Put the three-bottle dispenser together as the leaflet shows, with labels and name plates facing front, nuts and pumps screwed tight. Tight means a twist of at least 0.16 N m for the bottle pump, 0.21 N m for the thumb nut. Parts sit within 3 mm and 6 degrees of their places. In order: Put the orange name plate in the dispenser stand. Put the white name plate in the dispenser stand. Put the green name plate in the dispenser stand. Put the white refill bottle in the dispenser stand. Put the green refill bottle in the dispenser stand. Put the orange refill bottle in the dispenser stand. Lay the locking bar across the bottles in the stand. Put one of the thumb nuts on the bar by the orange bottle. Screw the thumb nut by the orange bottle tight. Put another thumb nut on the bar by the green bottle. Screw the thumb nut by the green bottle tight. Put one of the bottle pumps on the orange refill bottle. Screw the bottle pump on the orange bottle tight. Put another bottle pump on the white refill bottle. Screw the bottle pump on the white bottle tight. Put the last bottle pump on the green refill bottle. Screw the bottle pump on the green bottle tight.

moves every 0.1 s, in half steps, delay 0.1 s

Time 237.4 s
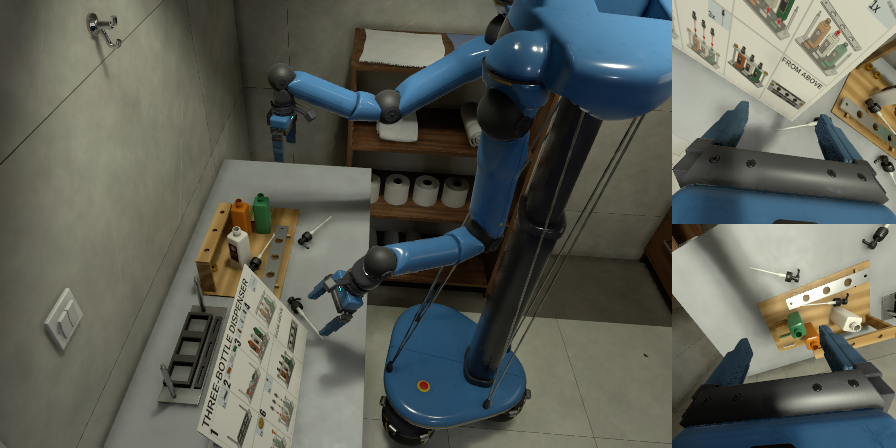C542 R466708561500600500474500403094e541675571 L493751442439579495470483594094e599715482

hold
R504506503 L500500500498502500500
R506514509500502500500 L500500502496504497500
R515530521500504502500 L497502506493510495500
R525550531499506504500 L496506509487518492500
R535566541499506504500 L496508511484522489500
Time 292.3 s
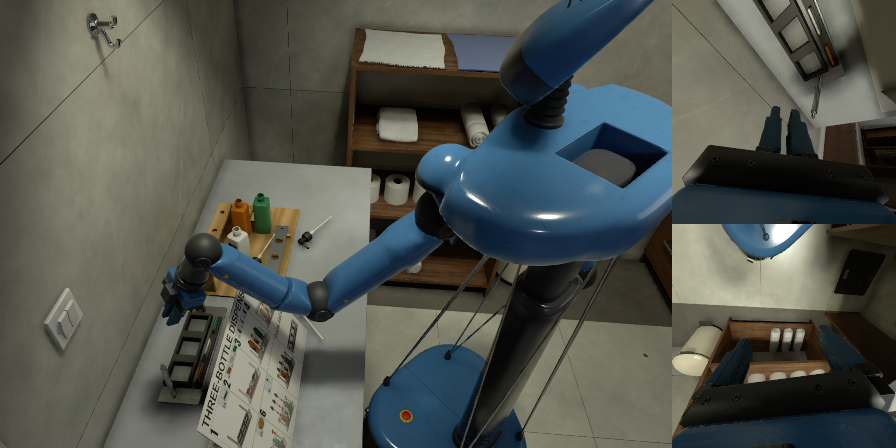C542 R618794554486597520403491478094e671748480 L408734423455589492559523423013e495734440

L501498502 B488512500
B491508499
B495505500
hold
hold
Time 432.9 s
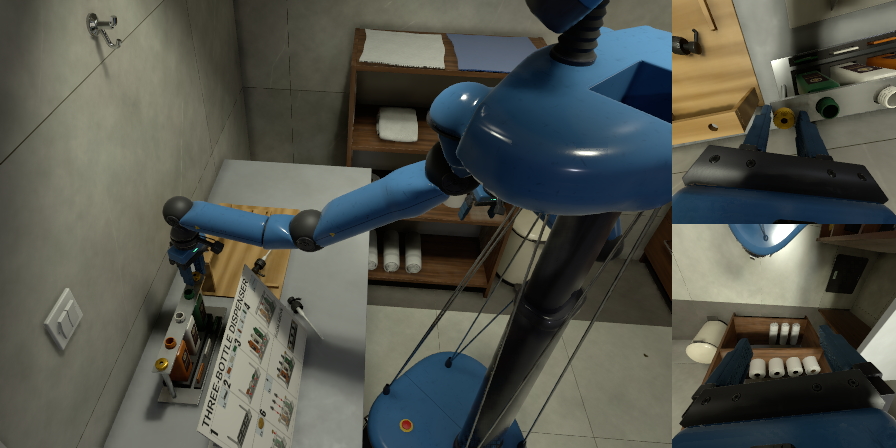C542 R617758548486597520403491477094e670711471 L410751472499600500464499407036e489692457

L500500500502392499500
L500500500500392500500
L500498500500392500500
L500500500500392500500
L500500500500392500500
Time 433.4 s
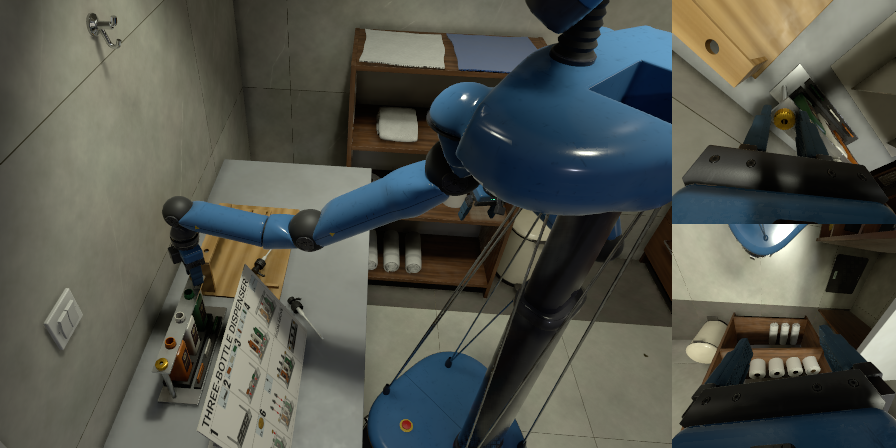C542 R617758548486597520403491477094e670711471 L410751472500600500562500422036e489691457

L500498500501392502500
L500498500501392502500
L502500499500392500500
L500500500500392500500
L500500500501390502500
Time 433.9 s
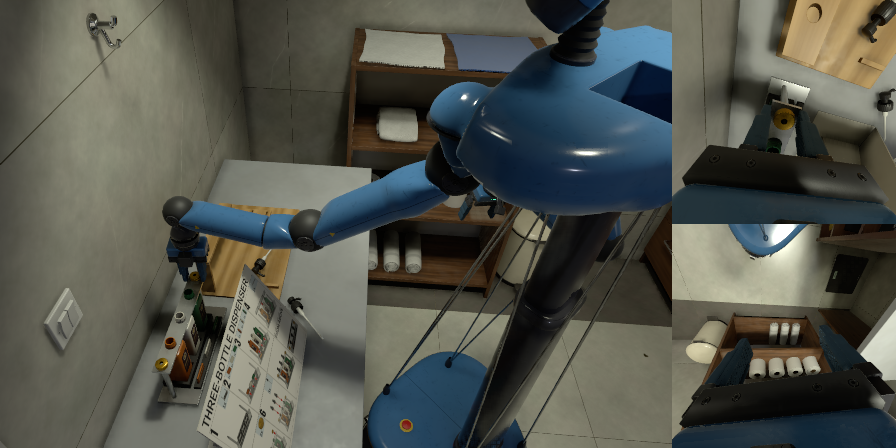C542 R617758548486597520403491477094e670711471 L410751472500600499599500514036e489691457

L500500500501390502500
L500500500502392499500
L500498500502400499500
L500498500500438500500
hold
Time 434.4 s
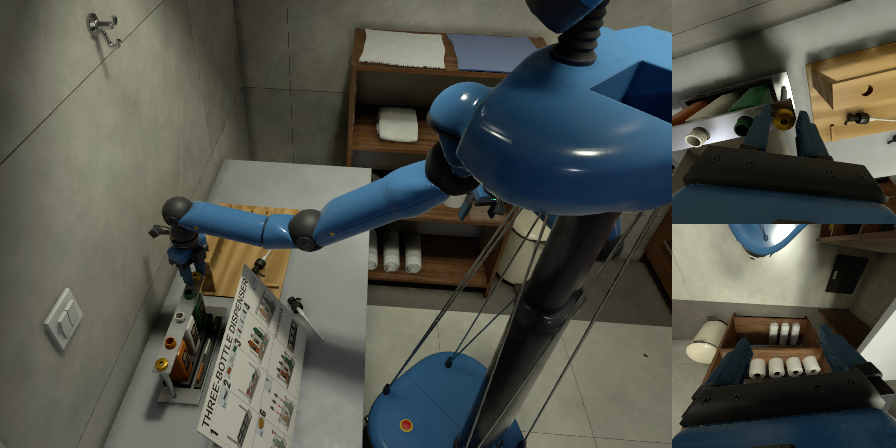C542 R617758548486597520403491477094e670711471 L410751472500600500544500590036e489691456

L500500500500498500500
L500500500500500500478
hold
hold
hold
hold
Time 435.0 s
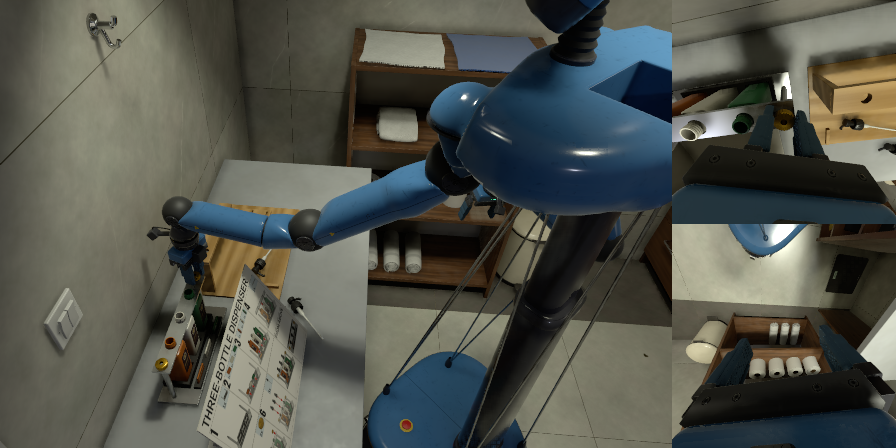C542 R617758548486597520403491477094e670711471 L410751472500600500541500591028e489691457

hold
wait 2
L502498499500546500500
L502498499500592500500
L502498499500606500500
L500498500500608500500
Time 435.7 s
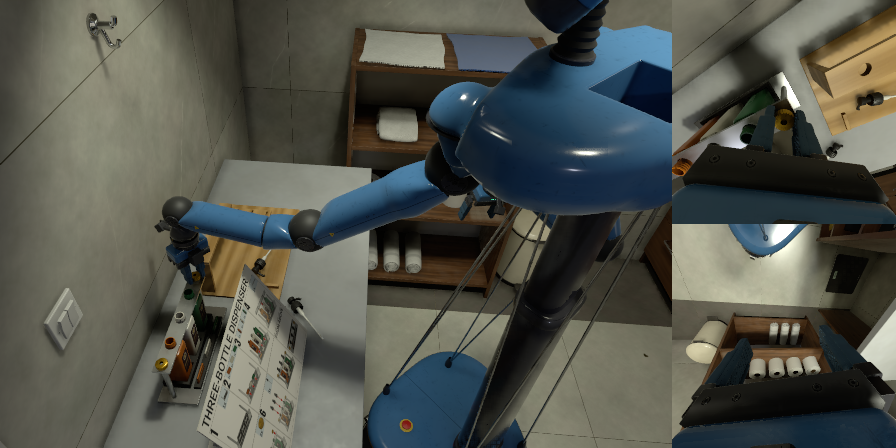C542 R617758548486597520403491477094e670711471 L410751472500600500570500572027e489691457

L500498500500608500500
L500500500500608500500
L499500498498608501500
L499500498498608501500
L499500498500610500500
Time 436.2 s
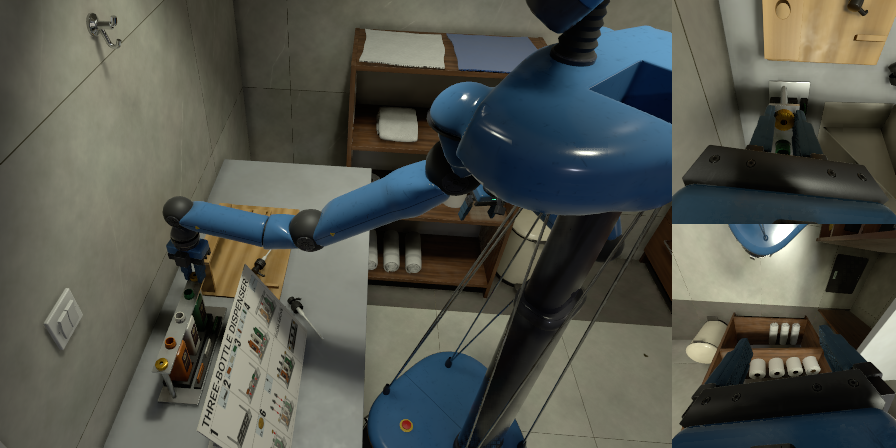C542 R617758548486597520403491477094e670711471 L410751472500600500594500467027e489691457

L499500498500610500500
L497500499500608500500
L497500499500608500500
L497500499498608501500
L497500499498608501500
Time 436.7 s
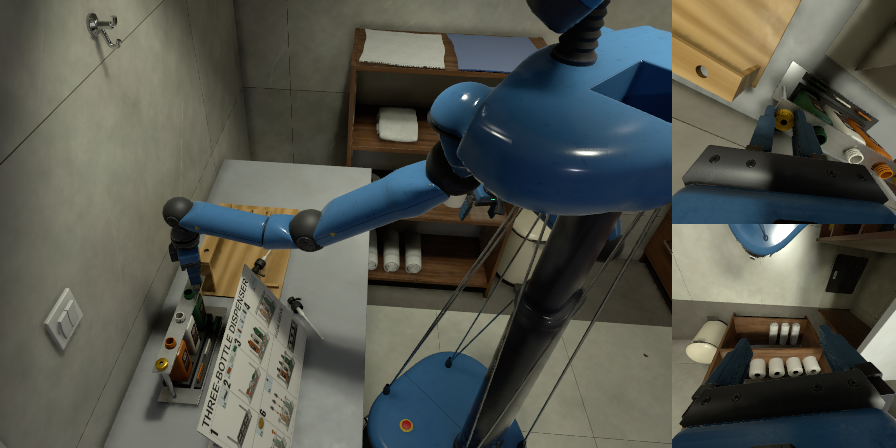C542 R617758548486597520403491477094e670711471 L411751472500600500529500404027e489691456

L498500501500608500500
L498500501500608500500
L498500501498608501500
L498500501498608501500
L498500501500610500500
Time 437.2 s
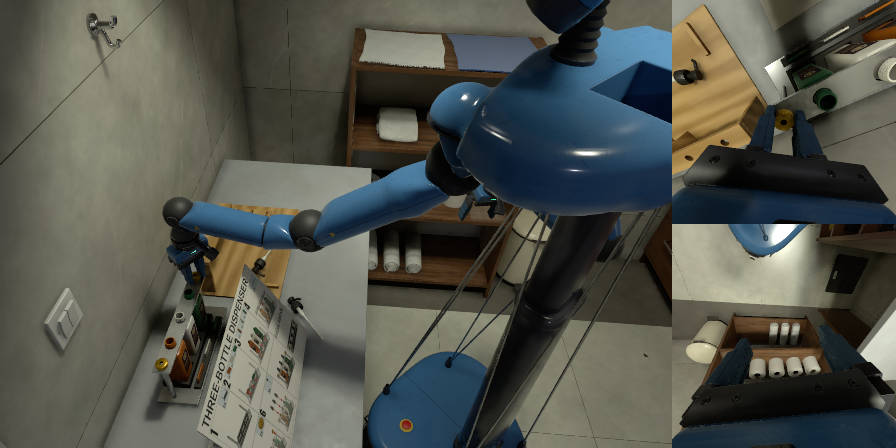C542 R617758548486597520403491477094e670711471 L410752471500600500425500434027e489691456

L498500501500610500500
L499500503500608500500
L499500503500608500500
L499500503500608500500
L499500503500608500500
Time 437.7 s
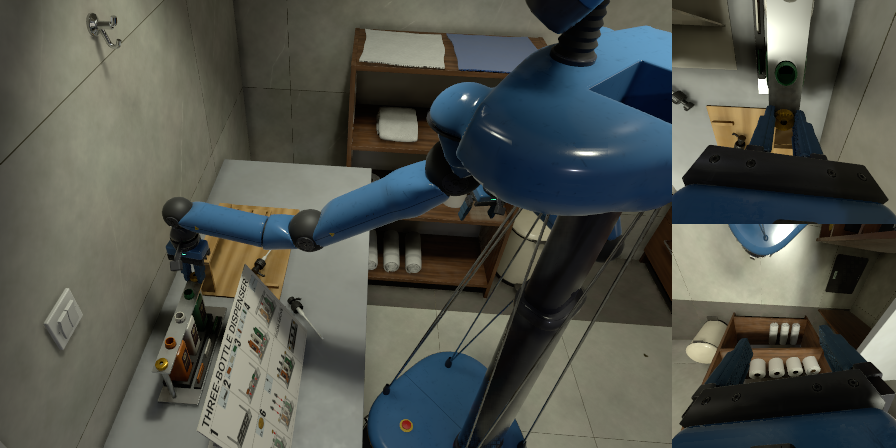C542 R617758548486597520403491477094e670711471 L410752471500600500405500531027e489691456

L501500502500610500500
L501500502500610500500
L501500502500608500500
L501500502500600500510
L501500502500562500509
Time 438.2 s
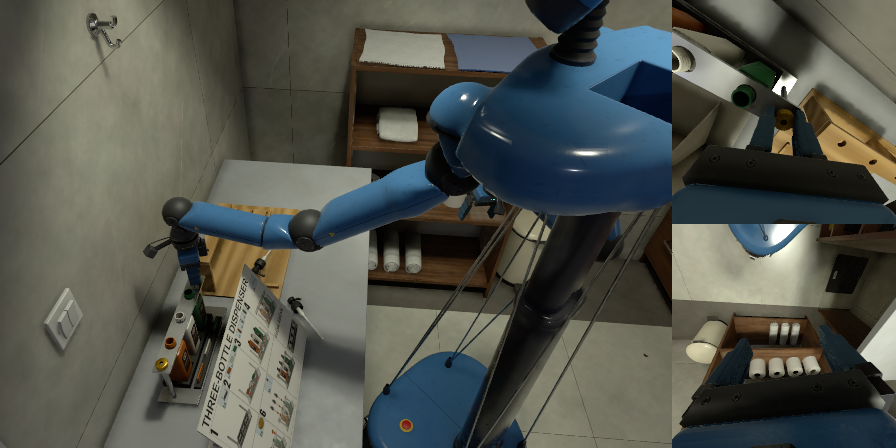C542 R617758548486597520403491477094e670711471 L410752472500600500479500598027e489691456

L501500502500522500500
hold
hold
hold
L500498500500492500500
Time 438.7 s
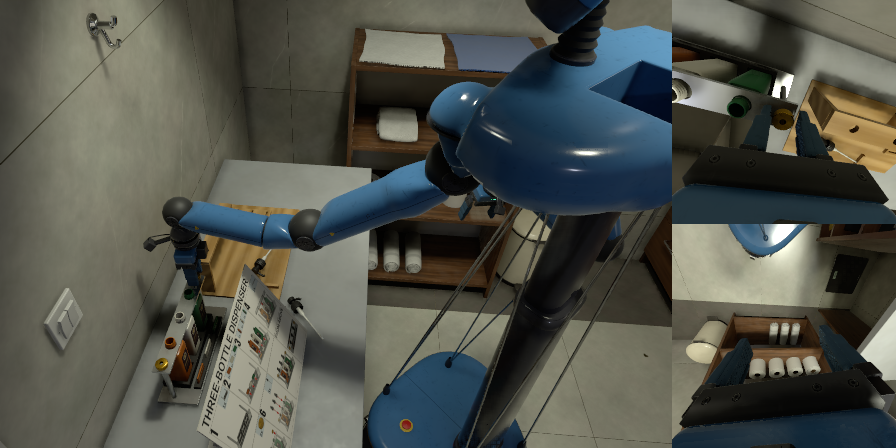C542 R617758548486597520403491478094e670711471 L410752472500600500497500600036e489691457

L501498497500454500500
L501498497500412500500
L500500500500394500500
L500500500500392500500
L500500500500392500500
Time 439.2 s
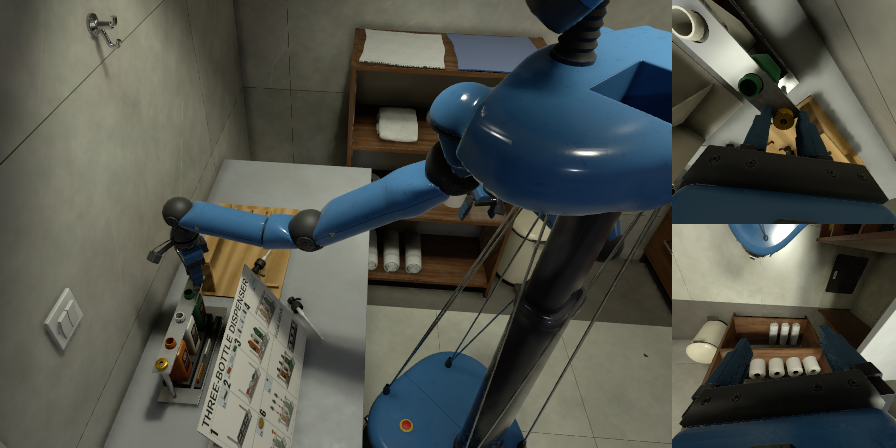C542 R617758548486597520403491477094e670711471 L410752472500600500436500577036e489691457

L500500500500392500500
L500498500500392500500
L500498500500392500500
L500500500500392500500
L500500500500392500500
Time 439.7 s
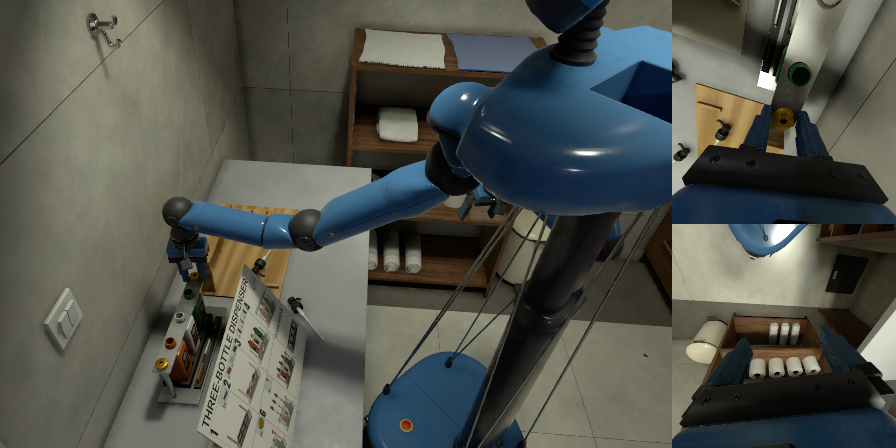C542 R617758548486597520403491477094e670711471 L410752472500600500401500484036e489691457

L500498500500392500500
L500498500501390502500
L500500500501390502500
L502500499502392499500
L502500499502392499500
